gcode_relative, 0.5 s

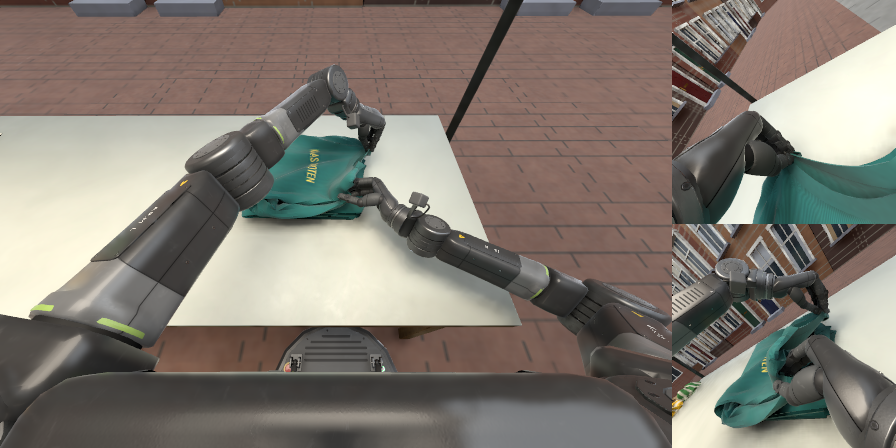R 464 -20 890, 17 96 -21, 99 -17 3, 2, tips 15 36 124, 19 55 124, 5 51 127, -13 47 122, -27 86 110. L 648 -101 879, 3 -8 -100, -34 93 -9, 0, tips 16 -40 125, 22 -50 126, 5 -47 125, -13 -47 122, -28 -49 110. Base. Head 0 54. Camera 102 -2 1327, 52 0 -85, 0 -100 0

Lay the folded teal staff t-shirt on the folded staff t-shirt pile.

T1 G91 G1 X-9.5 Y-2.7 Z-1.6 A0.0 B0.0 C0.0 S0.0
T2 G91 G1 X0.7 Y5.9 Z-5.2
